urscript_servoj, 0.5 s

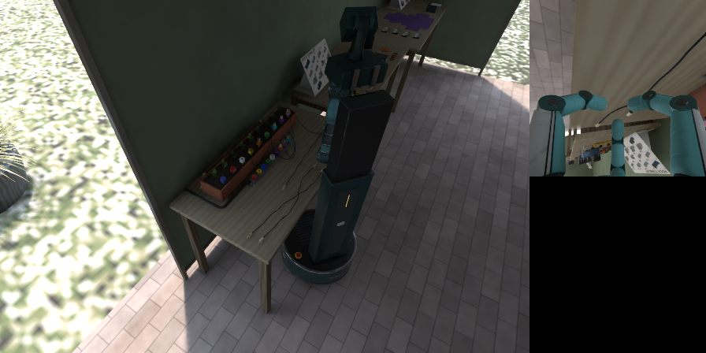R joints 40 -21 129 -19 -98 -68, 275 -152 886, 52 -3 -85, 75 51 43, 33, tips 0 -25 136, 21 12 136, -22 12 136. Torso joints 762. Base. Camera -1005 710 2154, 65 -20 -73, -31 -95 -1
servoj([0.6991, -0.3740, 2.2579, -0.3307, -1.7022, -1.1899])
rq_move(198)
set_thumb([0.000, -0.025, 0.136])
set_index([0.021, 0.012, 0.136])
set_middle([-0.022, 0.012, 0.136])
set_torso([0.762])
set_base([0.000, 0.000, 0.0000])

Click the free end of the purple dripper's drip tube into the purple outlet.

servoj([0.7042, -0.1198, 2.0194, -0.3306, -1.7552, -1.2136])
rq_move(197)
set_index([0.021, 0.013, 0.136])
